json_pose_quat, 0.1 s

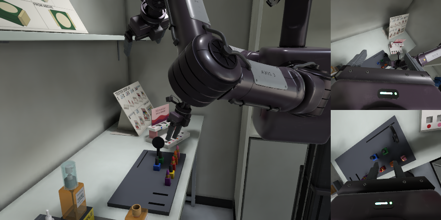R 455 -127 148, 35 2 -94, -39 -91 -16, 42. L 510 68 544, 43 -65 -62, -63 -71 31, 110. Base. Camera 265 804 559, 22 -93 -29, -97 -23 0
{"right": {"position": [0.455, -0.127, 0.148], "rotation": [0.046, -0.961, 0.213, -0.170], "gripper": 0.042}, "left": {"position": [0.510, 0.068, 0.544], "rotation": [0.278, 0.862, -0.260, 0.335], "gripper": 0.110}, "base": [0.000, 0.000, 0.000]}

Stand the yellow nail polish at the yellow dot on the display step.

{"right": {"position": [0.446, -0.089, 0.136], "rotation": [0.032, -0.976, 0.137, -0.168]}, "left": {"rotation": [0.279, 0.861, -0.260, 0.336]}}
